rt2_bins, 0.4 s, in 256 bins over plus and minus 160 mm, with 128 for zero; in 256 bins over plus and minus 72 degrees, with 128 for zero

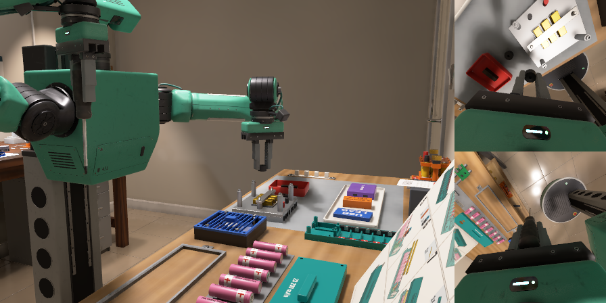R 332 -326 305, -1 -1 -100, -95 32 1, 29. L 494 155 105, 0 -1 -100, -70 -72 1, 23. Base. Camera 878 -851 309, -43 89 -15, 90 44 -1

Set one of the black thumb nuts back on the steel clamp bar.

0 129 127 128 128 128 128 255 155 50 130 129 129 200 255 128 128 128
